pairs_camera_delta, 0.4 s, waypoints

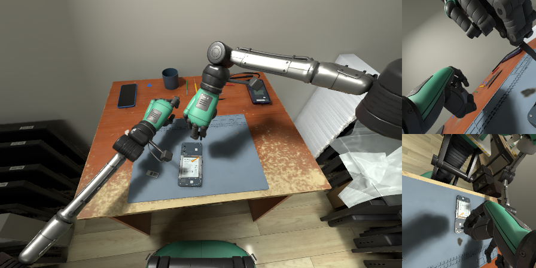R 6 -4 517, -6 52 85, -46 75 -48, 0, tips 13 38 125, 21 48 122, 4 54 123, -9 33 67, -19 34 62. L -93 -84 609, 26 -20 94, -38 88 29, 10, tips 17 -29 107, 18 -65 108, 6 -43 74, -10 -40 66, -21 -40 60. Base. Head 0 44. Camera 1259, 0 -60 -80

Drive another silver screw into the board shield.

R: position x=+0 y=+1 z=+1 grip=+1 thumb thumb_x=-2 thumb_y=+8 thumb_z=-3 index index_x=+0 index_y=-1 index_z=+0 middle middle_x=+1 middle_y=-5 middle_z=-2 ring ring_x=+0 ring_y=+0 ring_z=+0 little little_x=+1 little_y=+0 little_z=+0 | L: grip=-1 thumb thumb_x=+0 thumb_y=+0 thumb_z=+0 index index_x=+0 index_y=+1 index_z=+0 middle middle_x=+0 middle_y=+0 middle_z=+0 ring ring_x=+0 ring_y=+0 ring_z=-1 little little_x=+0 little_y=+0 little_z=+0 | base forward=+0 left=+0 turn_left=+0.0 | head pan=+0.1 tilt=+0.0
